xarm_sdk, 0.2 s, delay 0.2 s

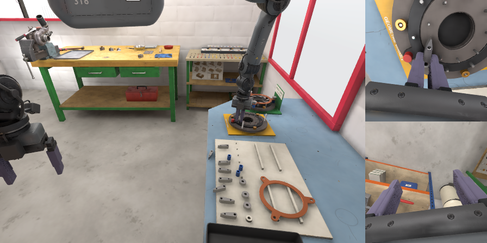R 307 -243 259, 0 0 -100, 0 100 0, 94. L -49 569 59, 0 0 -100, 68 74 0, 13. Base. Camera 753 -5 613, -82 25 -52, 30 95 -1
right.set_servo_cartesian([307.4, -242.9, 258.9, -180.0, 0.0, 180.0])
right.set_gripper_position(850)
left.set_servo_cartesian([-49.4, 569.3, 59.4, -179.9, 0.1, 137.3])
left.set_gripper_position(120)
base.move(0.0, 0.0, 0.0)

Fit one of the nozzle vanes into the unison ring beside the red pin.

right.set_servo_cartesian([307.5, -242.8, 258.9, -180.0, 0.0, 179.9])
left.set_servo_cartesian([-49.5, 569.3, 55.9, -180.0, 0.1, 137.4])
left.set_gripper_position(256)
base.move(-0.1, 0.1, 0.0)
